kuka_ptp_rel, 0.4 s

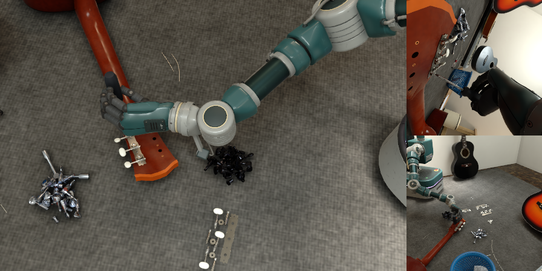R joints 23 45 -31 69 144 55 -160, 591 -572 143, 2 -97 -25, 100 1 5, 18, tips 3 28 123, 21 60 125, 4 63 126, -13 64 124, -28 60 109. Torso joints 9. Camera 823 -87 1004, -34 -33 -88, -80 60 8

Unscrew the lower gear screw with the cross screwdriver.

PTP_REL {A1 -10.01, A2 9.47, A3 1.19, A4 2.44, A5 -24.30, A6 -22.35, A7 28.48}
GRIP(3.2)
